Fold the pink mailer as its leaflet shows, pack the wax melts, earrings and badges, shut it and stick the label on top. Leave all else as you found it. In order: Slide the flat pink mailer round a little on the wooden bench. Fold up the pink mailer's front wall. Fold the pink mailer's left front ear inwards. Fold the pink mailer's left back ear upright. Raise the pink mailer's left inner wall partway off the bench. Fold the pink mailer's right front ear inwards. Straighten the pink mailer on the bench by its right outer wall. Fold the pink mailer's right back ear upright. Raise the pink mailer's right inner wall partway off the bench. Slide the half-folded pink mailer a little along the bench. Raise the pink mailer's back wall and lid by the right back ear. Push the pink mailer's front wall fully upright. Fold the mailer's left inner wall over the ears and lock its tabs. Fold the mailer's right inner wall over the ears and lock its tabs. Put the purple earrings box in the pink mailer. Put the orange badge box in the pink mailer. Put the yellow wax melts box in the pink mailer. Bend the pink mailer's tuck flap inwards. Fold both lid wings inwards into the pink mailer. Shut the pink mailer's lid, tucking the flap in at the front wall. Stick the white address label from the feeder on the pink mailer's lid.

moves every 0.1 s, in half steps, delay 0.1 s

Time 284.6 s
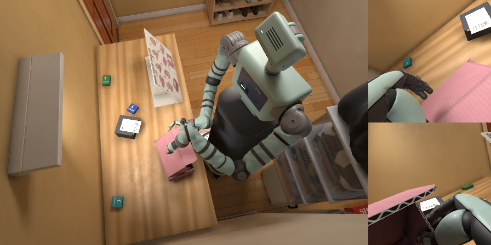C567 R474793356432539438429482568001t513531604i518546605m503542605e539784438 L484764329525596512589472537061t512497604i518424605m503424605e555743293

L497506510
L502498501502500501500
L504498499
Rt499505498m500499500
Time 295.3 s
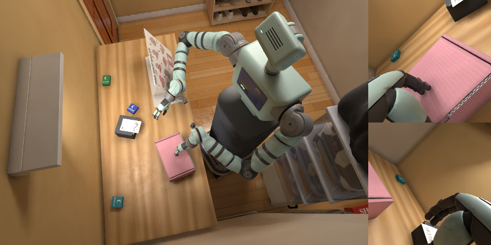C567 R460786380470591471434458437044t513511604i518568605m503567605e500743480 L494799334512599505591487540081t513506604i518415606m502411605e570763297

R502498499 L499498496501510498500t500495500i500502500m501506500
L493480488499530496500t500489500i500508499m500511500
L487464482499546496500t500489500i500508499m500512500
L487458482499550496500t500490500i500506499m500512500
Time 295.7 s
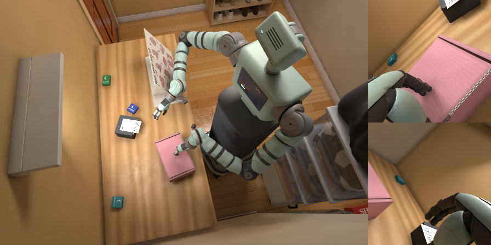C567 R460786380469591471434457438044t513511604i518568605m503567605e500743480 L493798333514599503594486530070t513501605i518419607m503417605e570761295

L485458479499552496500t500489500i500507499m500512500
L484458477501552496500t500488500i500511500m500512500
L484464470501552496500t500489500i500511500m500512500
L484472462499552496500t500497500i500511500m500505500
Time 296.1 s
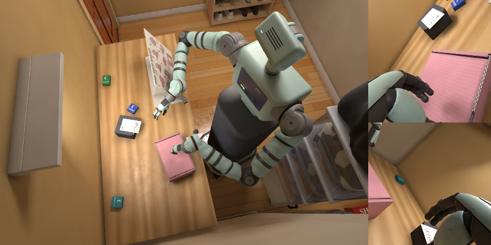C567 R460786380469591471434458438044t513511604i518568605m503567605e500743480 L489788327517598496597482486040t513486605i518432605m503435605e566750287

L484480456499552498500t500497500i500505500m500505500
L484490454499552498500m500501500
L487498452499550498500t501489498i500505499m500504499
L489502451497550495500t500499500i500501500m500501500
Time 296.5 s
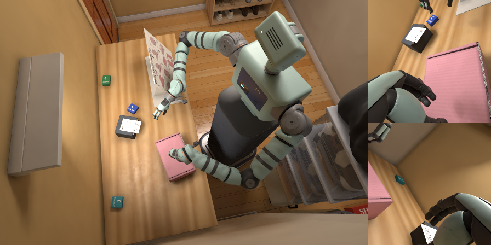C567 R460786380469591471434458438044t513511604i518568605m503567605e500743480 L484786317517598488584479450029t513482605i518440605m503440605e564745285

L489504451497552495500t500501500i500501500
L489506453499552498500t500503500
L492506464499542498500t500501500
L497500482498522499500
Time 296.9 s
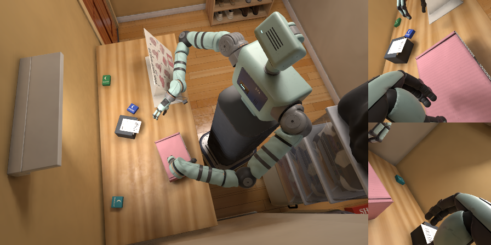C567 R460786380469591471434458438044t513511604i518568605m503567605e500743480 L481787306514597482559477422026t513480604i518441605m503441605e558741287

hold
hold
hold
hold
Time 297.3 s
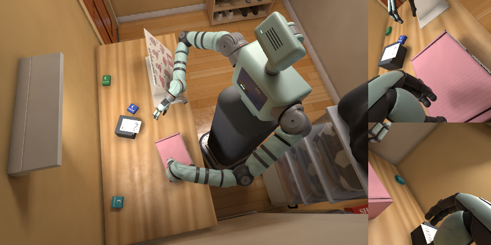C567 R460786380469591471434458438044t513511604i518568605m503567605e500743480 L481787305513597480554476419026t513480604i518441605m503441605e558741287

hold
L501498498
hold
hold
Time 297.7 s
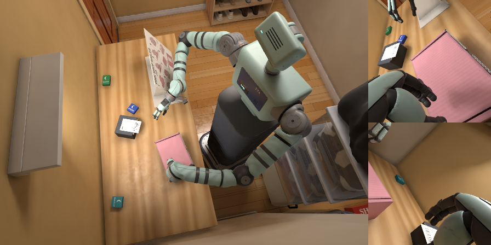C567 R460786380469591471434458438044t513511604i518568605m503567605e500743480 L481787305513597480554476419026t513480604i518441605m503441605e558741288

hold
R502498501502500501500 L504498499
R494498500507500504500
R482498499516500511500e494510486
R467498499526498518500e495520476
R456498500537498523500e491522466
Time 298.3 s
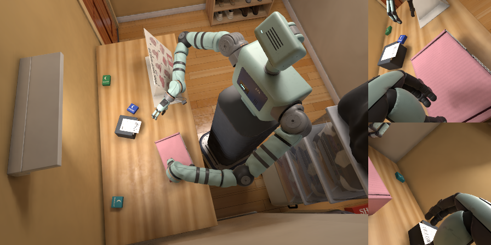C567 R456786380464591479437460434044t513511604i518568605m503567605e499745477 L481788305513597480554476419026t513480604i518441605m503441605e558741287

R449496502549496525500e488524455
R447496503562492524500e485528444
R451496502573486521500e486530433
R460494501582480513500e487530423
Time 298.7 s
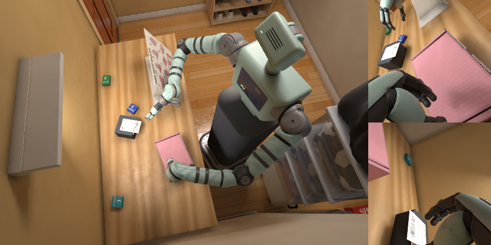C567 R444786382448585513447480418044t513511604i518568605m503567605e496751466 L481788305513597480554476419026t513480604i518441605m503441605e558741287

R471492498588470505500e489526418
R485492494590458497500e490522414
R496490486589446488500e495518411
R504488478585436479500e497512410
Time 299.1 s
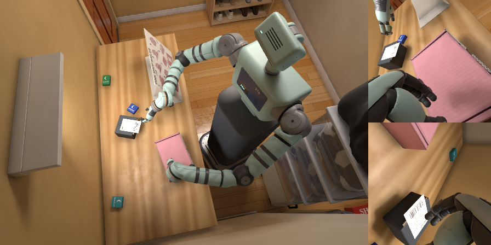C567 R437785382438563547472538412044t513511604i518568605m503567605e495756448 L481788305513597480554476419026t513480604i518441605m503441605e558741287

R512486472578430475500e500506413
R516488465569426472500e503504418
R519490462558424471500e505500426
R521490464545428474500e506498437
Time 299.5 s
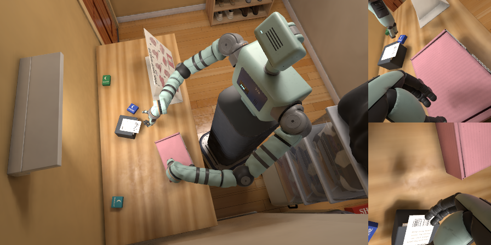C567 R439783377425551543519578440044t513511604i518568605m503568605e495757434 L481788305513597480554476419026t513480604i518441605m503441605e558741287

R520490468536438477500e507496448
R516494473526450483500e506496458
R512494481516466488500e504496472
R507496492508484494500e502496486
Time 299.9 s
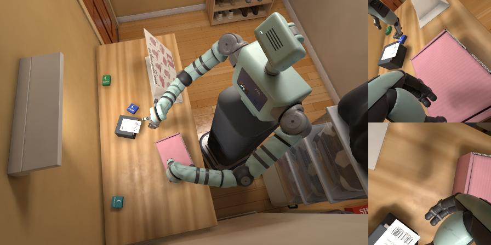C567 R443782368419556518554583485044t513511604i518568605m503568605e497757421 L481788305513597480554476419026t513480604i518441605m503441605e558741287

hold
R501496502500500500500
hold
hold
hold
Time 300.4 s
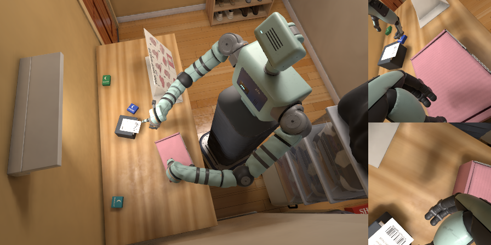C567 R443782367420558516557582489044t513511604i518568605m503568605e497756421 L481788305513597480554476419026t513480604i518441605m503441605e558741287

R497528503500500506500t500502500i500498500m500499500
R490562505501500511500t500505500i500495500m500495500
R485572508502500513500i500495500
R480568511502500513500t500505500i500495500m500495500
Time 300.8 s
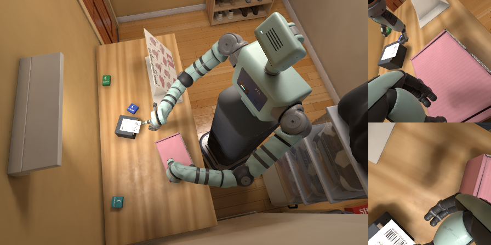C567 R440793368416552517551585490037t513514604i518564605m503564605e498758423 L481788305513597480554476419026t513480604i518441605m503441605e558741287

R466558511501500511500t500504500i500495500m500496500
R455546512500500508500t500504500i500496500m500496500
R459524511t500504500i500497500m500497500
R471508508t500502500i500498500m500499500
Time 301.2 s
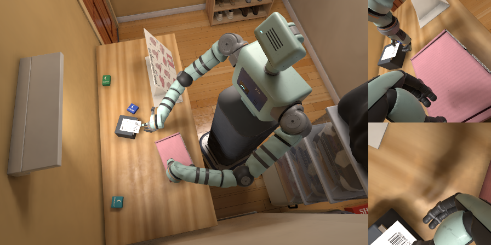C567 R431803370413547517546588491027t513519604i518559605m503559605e496756423 L481788305513597480554476419026t513480604i518441605m503441605e558741287

R476500505t500506499i500495499m500498500
R477498506t500501500i500499500m500500501
R488496505t500504499i500498499m500499500
Rt500499500i500502500
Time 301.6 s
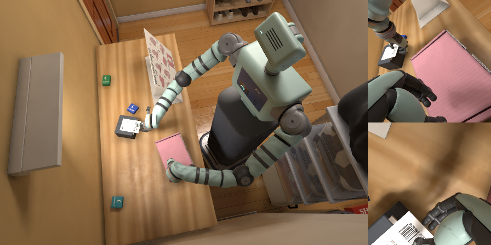C567 R426804371413547517546588491022t513522604i517556605m503558605e495754421 L481788305513597480554476419026t513480604i518441605m503441605e558741287

R502496501
Rt500500501i500499501m500497500
Rt500503500i500497500m500496500
Rt500504500i500496500m500496500
Rt500504500i500495500m500495500
Rt500503500i500496500m500495500
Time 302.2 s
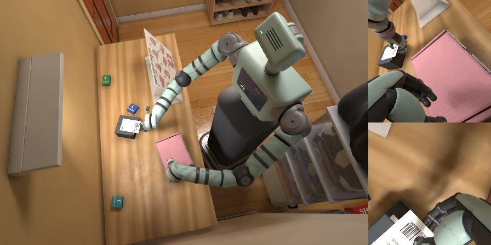C567 R426804371413547517546588491018t513524604i517554605m503554605e495754421 L481788305513597480554476419026t513480604i518441605m503441605e558741287

Rt500503500i500495500m500495500
Rt500503500i500495500m500495500
Rt500504500i500495500m500495500
Ri500495500m500495500
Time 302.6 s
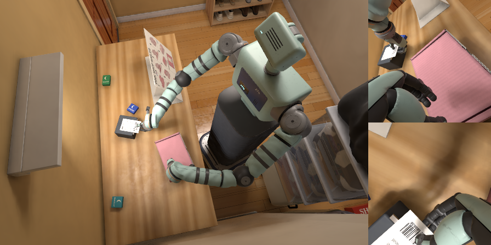C567 R426804371413547517546588491007t513528604i518548605m503548605e495754421 L481788305513597480554476419026t513480604i518441605m503441605e558741287

Rt500504500i500495500m500495500
Rt500504500i500496500
Rt500504500
Rt500502499i500497499
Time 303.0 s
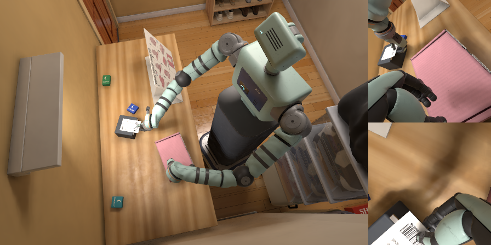C567 R426804371413547517546588491000t513531605i518543606m503543606e495754421 L481788305513597480554476419026t513480604i518441605m503441605e558741287

Rt500506498i500495498m500498499
Rt501510496i499493497m500496498
hold
Rt501511496i499493497m501496498
hold
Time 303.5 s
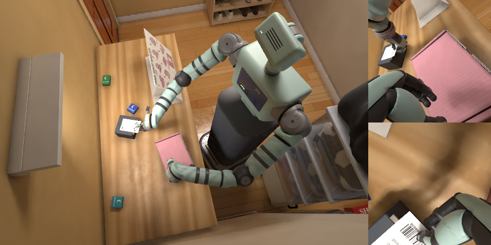C567 R426804371413547517546588491000t513533604i517541605m504542605e495754421 L481788305513597480554476419026t513480604i518441605m503441605e558741287

hold
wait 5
R506494502
R508490500
R513484500
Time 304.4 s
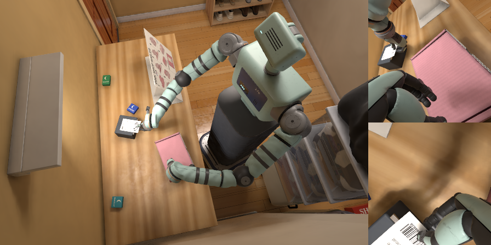C567 R426803371413547517546588491000t513533604i517541605m504542605e495754422 L481788305513597480554476419026t513480604i518441605m503441605e558741287

R521478498
R526466497
R530454496
R543432494
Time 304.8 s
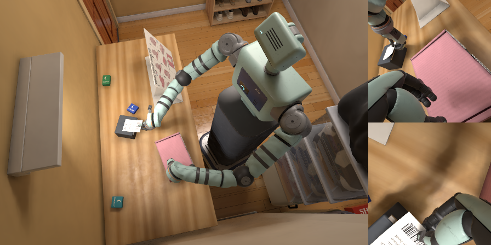C567 R432797370413547517546588491000t513533604i517541605m504542605e495756424 L481788305513597480554476419026t513480604i518441605m503441605e558741287

R557412490500498500500
R579416488502490501500
R595432488501480502500
R610452488501472504500i500495498
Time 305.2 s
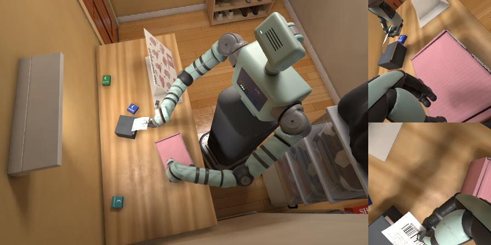C567 R448780367412546509546589494000t513533604i517541605m504542605e500761425 L481788305513597480554476419026t513480604i518441605m503441605e558741287

R615468486501468504500
R610478467501468504500
R597486445501468504500e524512474
R577496420501468504500e496486465
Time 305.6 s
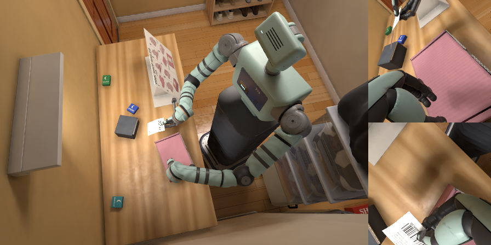C567 R471775359410543487542591505000t513533604i518541605m504542605e508768424 L481788305513597480554476419026t513480604i518441605m503441605e558741287

R558502402501468502500e470462454
R547506395499470502500e462446445
R544504400499476502500e461434441
R528500439500486500500e474450461
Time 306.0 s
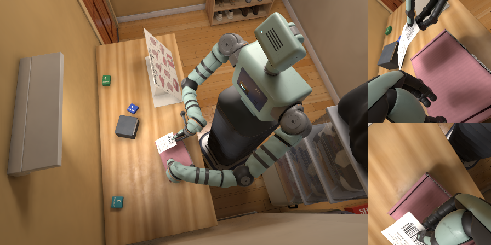C567 R482776336414540469537592514000t513533604i518541605m504542605e501757412 L481788305513597480554476419026t513480604i518441605m503441605e558741287

hold
R502496501
R501496504498498499500
hold
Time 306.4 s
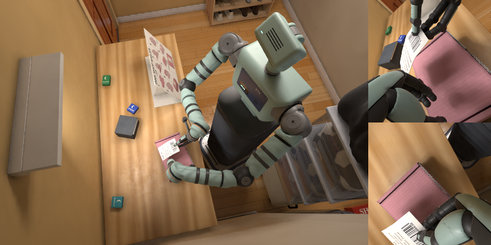C567 R484776334415540466537591515000t513533604i518541605m504542605e500755410 L481788305513597480554476419026t513480604i518441605m503441605e558741287

hold
hold
R502498501
R506522502
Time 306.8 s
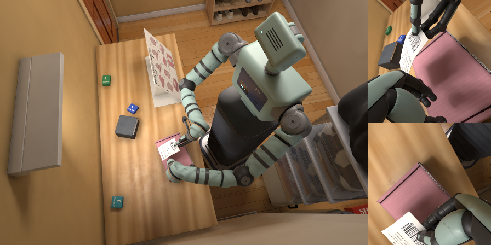C567 R483776334415540466538591515000t513533604i518541605m504542605e500755410 L481788305513597480554476419026t513480604i518441605m503441605e558741287

R511566505
R512580508501500498500 L496498515
R508560507502500494500 L482502539
R505542506502500492500 L472504552
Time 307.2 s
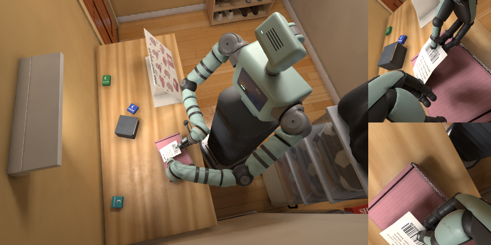C567 R485790334415542466538591516000t513533604i518541605m504542605e502758413 L480788307513597480554476419026t513480604i518441605m503441605e557741288

R505536504503500490500 L471504558
R505526504502500492500 L471504558
R503510503 L474508555
L479522544
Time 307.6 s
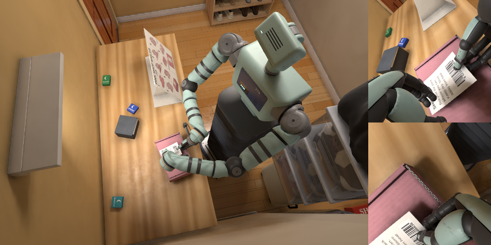C567 R486797335418547467543589517000t513533604i518541605m504542605e503760413 L473790319514597480554476419026t513480604i518441605m503441605e550740297

L488540526
Rt502511496 L499538512
L503518503
hold
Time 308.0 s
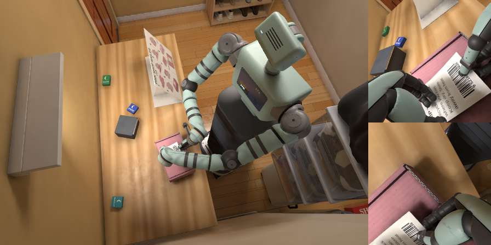C567 R486797335418547467543588517000t514533604i518542605m504542605e503760413 L470798324514597480554476419026t513480604i518441605m503441605e547741305

hold
L502496501
hold
hold
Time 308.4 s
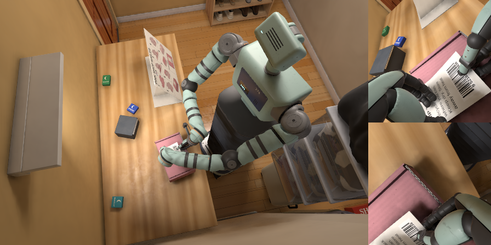C567 R486797335418547467543588517000t514533604i518542605m504542605e503760413 L470798324513597480554476419026t513480604i518441605m503441605e547741305

hold
hold
L503496503
hold
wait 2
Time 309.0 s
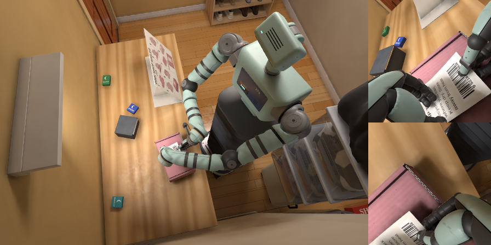C567 R486797335418547467543588517000t514533604i518542605m504542605e503760413 L470798324513597480554476419026t513480604i518441605m503441605e547741305

R508486502 L507494504
R512476503 L511492505
R513486506m500495497
R513500506
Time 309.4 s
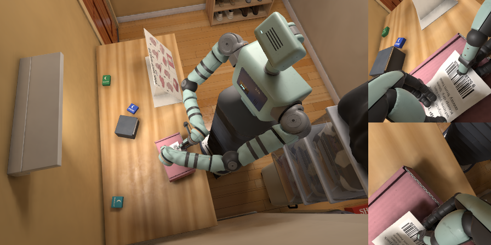C567 R488795335418547467543588517000t514533604i518542605m504541605e503760413 L471797325513597480554476419026t513480604i518441605m503441605e548742304

R509510505
R504512501
R502506501
hold
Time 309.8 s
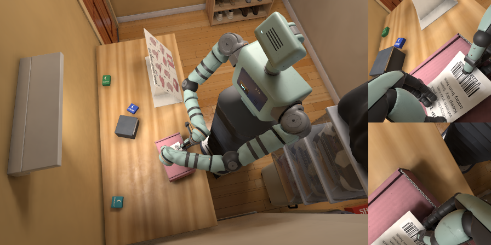C567 R488797336418547467543588517000t514533604i518542605m504541605e504761414 L471797325513597480554476419026t513480604i518441605m503441605e548742304

Ri499495498m500497498 L504496501
hold
L504498501
L502508501
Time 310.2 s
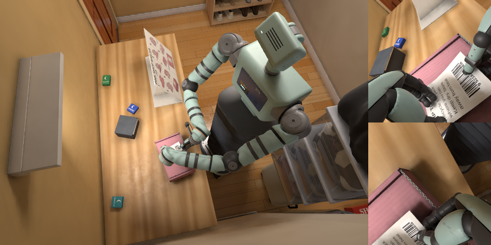C567 R489797336418547467543588517000t514533604i518542605m503541604e504761414 L472797325513597480554476419026t513480604i518441605m503441605e548742304

L502518501
L503520503
L503518503
Li500497501
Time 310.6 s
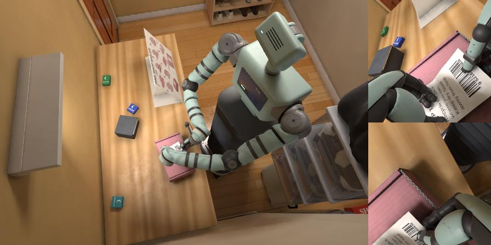C567 R489797336418547467543589517000t513533604i517542605m503542605e504761414 L471800325513597480554477419023t513480604i518445604m503444604e547743306

L506510495m500496502
L506508495i500494502m500495502
Li501493502m500494502
Li501493502
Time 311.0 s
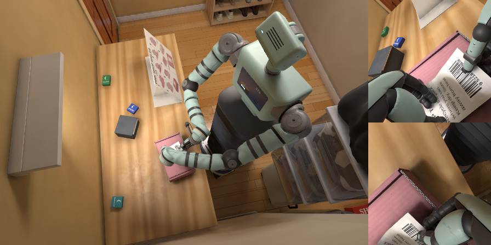C567 R489797336418547467543588517000t513533604i517542605m503542605e504761414 L471800325513597481554477419023t513480604i517445604m503444604e547743306

Li501492502m500494502
Rt501508498i500496499m500497499 Li500491502m500494502
R500496500t500503499i500499499m500499499 Lm500493502
R500492500t500499500i500500499m500501500 L505508497i500490502
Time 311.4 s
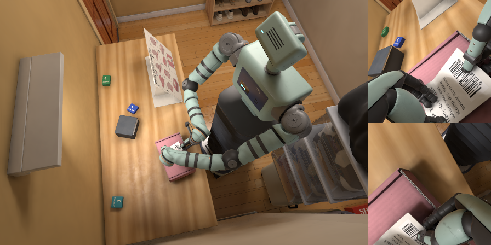C567 R489797336418547467543589517000t513533604i518542605m503542605e504761414 L471800325513597481554477419024t513480604i518444605m504443604e547743305

Rt500499500i500501500m500501500 Lm500493503
Rt500499500i500506501m500502500 Li501490502
Rt500499500i500505501m500503500 Li501489502
Rt500495500i500510500m500508500 L504508499
